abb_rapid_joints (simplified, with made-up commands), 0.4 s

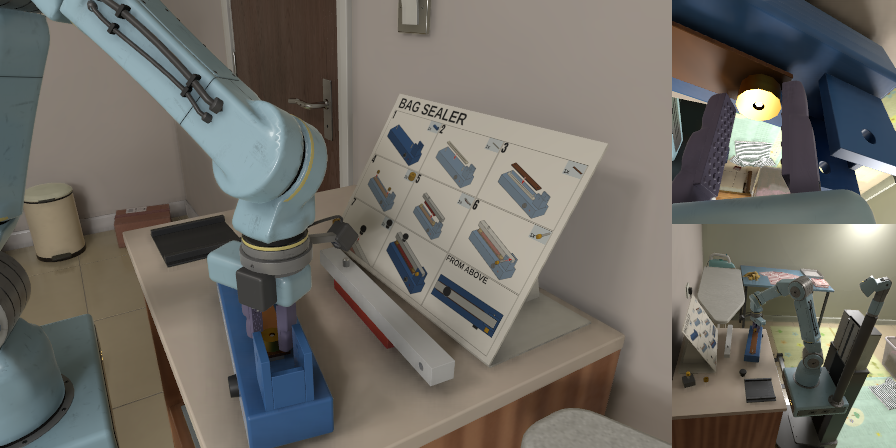R joints 15 17 -33 116 -4 60 80, 365 -273 79, 0 1 -100, 49 -87 -1, 32. Torso joints 414. Base. Camera 211 -688 398, 43 81 -40, 88 -48 -2
MoveAbsJ [15.1,16.5,-32.5,115.6,-4.3,60.4,80.2], v10, fine, tool0;
g_MoveTo 31.8;
Set_torso [414.2];
Set_base [0.0,0.0,0.0];

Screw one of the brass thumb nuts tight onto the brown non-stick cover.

MoveAbsJ [22.4,15.1,-21.4,115.9,-8.3,59.5,34.0], v150, fine, tool0;
